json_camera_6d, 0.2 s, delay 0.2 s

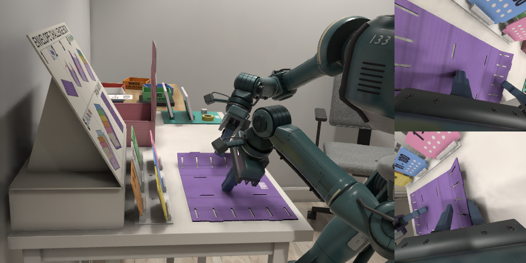R 57 57 1229, -39 88 -26, -13 23 96, 36. L 69 122 1054, -37 68 63, -9 -70 70, 0. Base. Camera 414, 4 -96 -27
{"right": {"position": [0.057, 0.057, 1.229], "rotation": [-0.911, -0.412, -0.022, -0.127, 0.230, 0.965], "gripper": 0.036}, "left": {"position": [0.069, 0.122, 1.054], "rotation": [-0.924, -0.204, -0.324, -0.091, -0.705, 0.704], "gripper": 0.000}, "base": [0.000, 0.000, 0.000]}

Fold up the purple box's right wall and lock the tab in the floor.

{"right": {"position": [0.059, 0.068, 1.215], "rotation": [-0.903, -0.422, -0.079, -0.131, 0.097, 0.987], "gripper": 0.012}, "left": {"position": [0.069, 0.136, 1.057], "rotation": [-0.929, -0.190, -0.318, -0.103, -0.691, 0.715], "gripper": 0.000}, "base": [0.000, 0.000, 0.000]}
